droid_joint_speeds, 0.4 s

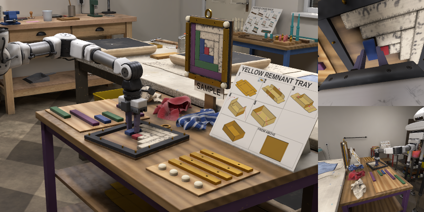R joints -27 91 99 105 92 81 91, 690 -207 37, 1 0 -100, 20 -98 0, 31. Torso joints 636. Base. Camera -234 -1726 642, 54 79 -28, 83 -57 0

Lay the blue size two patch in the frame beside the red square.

[0.02, -0.01, 0.00, -0.04, 0.00, 0.00, 0.02, 0.63, 0.000, 0.000, 0.000, 0.000]
